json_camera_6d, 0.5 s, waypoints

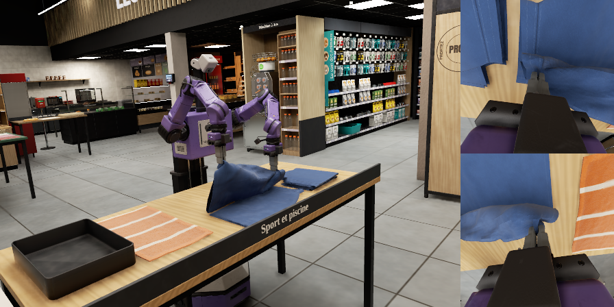R -38 29 1508, 7 98 21, -71 19 -68, 7. L 216 73 1767, 6 98 20, -70 18 -69, 3. Base. Camera 1361, -7 -98 -20
{"right": {"position": [-0.038, 0.029, 1.508], "rotation": [0.704, 0.102, -0.703, -0.707, 0.193, -0.681], "gripper": 0.007}, "left": {"position": [0.216, 0.073, 1.767], "rotation": [0.712, 0.102, -0.695, -0.700, 0.183, -0.690], "gripper": 0.003}, "base": [0.000, 0.000, 0.000]}

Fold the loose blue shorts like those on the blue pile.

{"right": {"position": [-0.039, 0.027, 1.509], "rotation": [0.705, 0.097, -0.702, -0.706, 0.190, -0.683], "gripper": 0.003}, "left": {"position": [0.215, 0.072, 1.767], "rotation": [0.706, 0.096, -0.702, -0.705, 0.189, -0.683], "gripper": 0.000}, "base": [0.065, 0.000, -0.002]}
